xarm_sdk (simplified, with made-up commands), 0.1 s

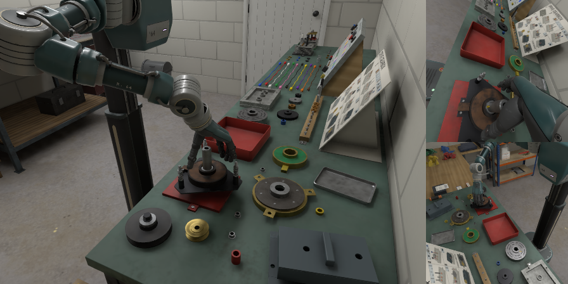R 422 -268 96, -10 -14 -99, 43 89 -17, 96, tips 15 -12 123, 21 106 124, 4 107 126, -13 107 122, -28 103 103. Base. Camera 713 -848 534, -37 78 -51, 91 42 -2
arm.set_servo_cartesian([421.7, -267.5, 95.9, -170.5, -1.6, 153.7])
arm.set_gripper_position(850)
arm.move_thumb(15.1, -11.9, 122.9)
arm.move_index(20.7, 105.9, 124.1)
arm.move_middle(3.6, 106.9, 125.6)
arm.move_ring(-12.7, 107.3, 121.6)
arm.move_little(-27.8, 103.4, 102.8)
base.move(0.0, 0.0, 0.0)

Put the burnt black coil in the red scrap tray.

arm.set_servo_cartesian([421.5, -268.5, 77.0, -170.6, -1.3, 153.7])
arm.set_gripper_position(847)
arm.move_thumb(14.9, -12.0, 122.8)
arm.move_index(20.6, 106.6, 123.7)
arm.move_middle(3.6, 107.0, 125.7)
arm.move_ring(-12.7, 107.1, 121.6)
arm.move_little(-27.8, 104.1, 102.5)
